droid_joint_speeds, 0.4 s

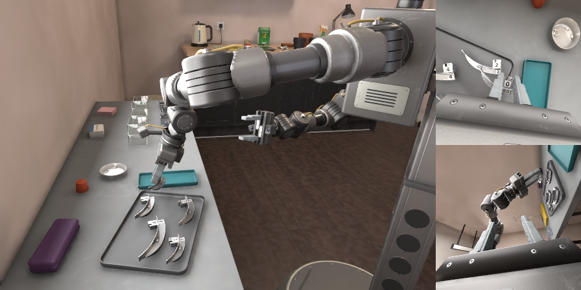R joints 26 8 -70 96 -1 6 -56, 411 202 178, 25 95 20, -4 22 -97, 55. L joints 79 57 -100 96 -64 -29 -15, 552 471 72, 32 22 -92, 62 -78 3, 21. Torso joints 778. Camera -44 1054 553, 50 -76 -41, -83 -56 3

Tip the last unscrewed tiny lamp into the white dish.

[0.00, 0.00, 0.00, 0.00, 0.00, 0.00, 0.00, 0.50, -0.14, -0.04, -0.12, -0.01, -0.08, -0.09, 0.65, 1.00, 0.001]
